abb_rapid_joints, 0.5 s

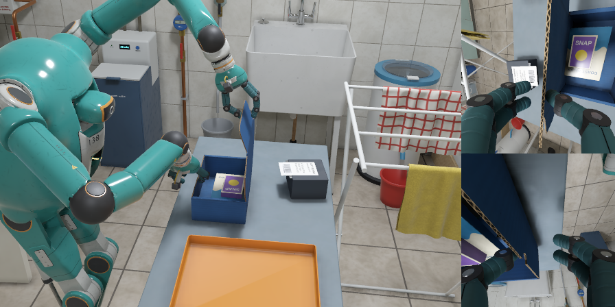R joints 64 48 -61 111 77 -57 -103, 420 -5 72, 7 57 -82, -99 13 1, 39, tips 0 -29 145, 12 27 146, -12 27 146. L joints 134 39 -116 87 -74 55 -112, 580 35 281, 44 -2 -90, -90 2 -45, 18, tips 0 18 146, 12 -17 147, -12 -16 146. Torso joints 476. Base. Camera 652 -1233 902, -8 86 -51, 99 10 2
T_ROB_R: MoveAbsJ [63.7,48.4,-60.6,110.6,77.3,-57.2,-103.3], vmax, fine, tool0;
T_ROB_R: g_MoveTo 39.3;
T_ROB_R: Set_thumb [0.0,-29.3,145.4];
T_ROB_R: Set_index [11.5,27.1,146.2];
T_ROB_R: Set_middle [-11.5,27.2,146.4];
T_ROB_L: MoveAbsJ [134.3,38.7,-115.6,86.6,-73.7,54.6,-112.5], vmax, fine, tool0;
T_ROB_L: g_MoveTo 17.8;
T_ROB_L: Set_thumb [0.0,18.0,146.1];
T_ROB_L: Set_index [11.5,-17.2,146.6];
T_ROB_L: Set_middle [-11.5,-16.5,146.2];
Set_torso [475.6];
Set_base [0.0,0.0,0.0];

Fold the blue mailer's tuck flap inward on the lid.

T_ROB_R: MoveAbsJ [63.4,48.7,-60.7,112.1,76.7,-57.3,-102.1], vmax, fine, tool0;
T_ROB_R: g_MoveTo 35.8;
T_ROB_R: Set_thumb [0.0,-26.9,145.2];
T_ROB_R: Set_index [11.5,25.7,146.2];
T_ROB_R: Set_middle [-11.5,25.3,146.4];
T_ROB_L: MoveAbsJ [135.3,39.4,-116.1,89.1,-75.0,54.0,-110.3], vmax, fine, tool0;
T_ROB_L: g_MoveTo 17.1;
T_ROB_L: Set_thumb [0.0,18.8,145.2];
T_ROB_L: Set_index [11.5,-15.2,146.6];
T_ROB_L: Set_middle [-11.5,-14.9,146.2];
Set_base [0.1,0.0,0.0];
